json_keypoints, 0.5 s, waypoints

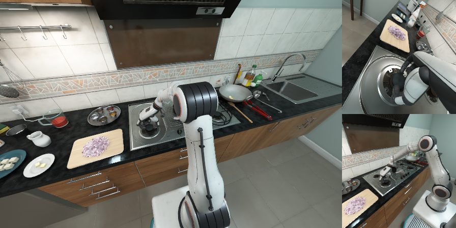R 611 129 27, -2 -3 -100, 24 97 -4, 32, tips 23 30 158, 23 103 158, 9 64 89, -14 61 80, -31 59 72. Base. Head -16 42. Camera 23 133 679, 71 -21 -67, -28 -96 0
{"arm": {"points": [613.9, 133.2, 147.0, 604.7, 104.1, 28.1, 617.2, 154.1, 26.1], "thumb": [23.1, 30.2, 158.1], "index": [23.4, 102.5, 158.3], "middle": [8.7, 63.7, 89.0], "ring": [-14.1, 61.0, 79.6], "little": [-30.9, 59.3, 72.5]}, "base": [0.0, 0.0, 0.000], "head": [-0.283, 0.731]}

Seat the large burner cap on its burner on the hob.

{"arm": {"points": [613.4, 134.0, 138.0, 606.7, 112.2, 18.8, 615.5, 147.7, 17.4], "thumb": [23.9, 40.6, 154.8], "index": [24.8, 93.5, 155.2], "ring": [-14.3, 61.4, 79.3], "little": [-30.2, 58.9, 72.9]}, "base": [-0.1, -0.1, 0.000]}
